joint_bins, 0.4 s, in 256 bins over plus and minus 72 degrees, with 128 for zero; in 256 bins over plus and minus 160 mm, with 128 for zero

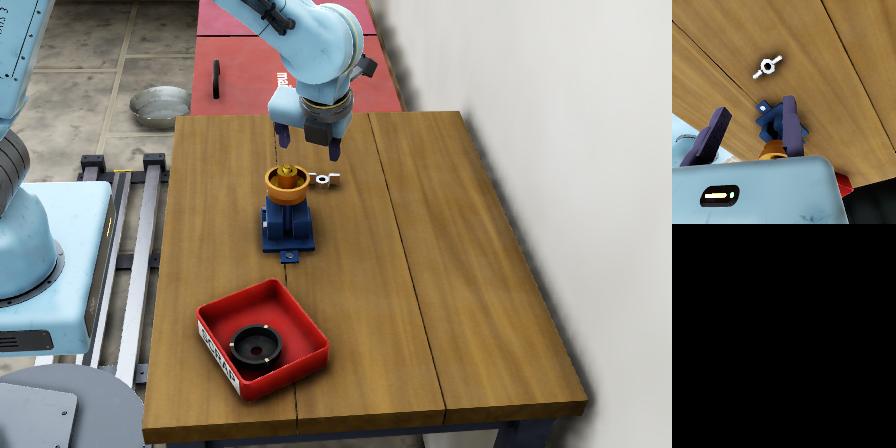R joints 7 20 3 108 5 55 86, 534 12 89, 12 25 -96, 89 -45 -1, 64. Torso joints 385. Camera 431 -836 666, 10 76 -64, 99 -10 4

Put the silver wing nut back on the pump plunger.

111 140 126 116 97 136 126 228 128
